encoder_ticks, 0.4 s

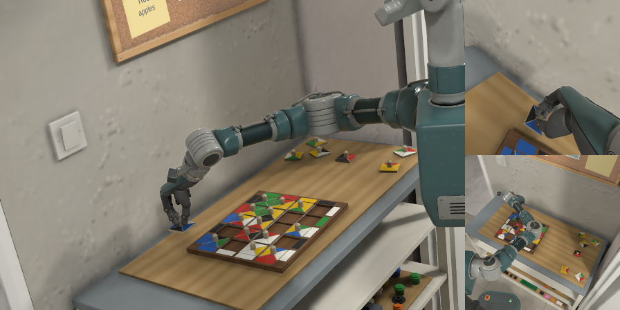R joints 77 33 -78 78 44 -77 67, 704 -149 908, 1 0 -100, 94 -34 1, 5, tips 15 36 124, 24 55 126, 6 58 125, -10 40 60, -21 40 55. Torso joints 652. Base. Camera 44 1323 1691, 30 -88 -37, -95 -26 -16
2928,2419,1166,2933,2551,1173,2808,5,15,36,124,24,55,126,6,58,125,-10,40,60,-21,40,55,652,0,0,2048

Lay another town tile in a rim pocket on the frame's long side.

2898,2637,1175,3231,2724,1330,2482,0,16,43,122,23,52,125,6,54,124,-10,41,59,-21,41,52,652,0,0,2048
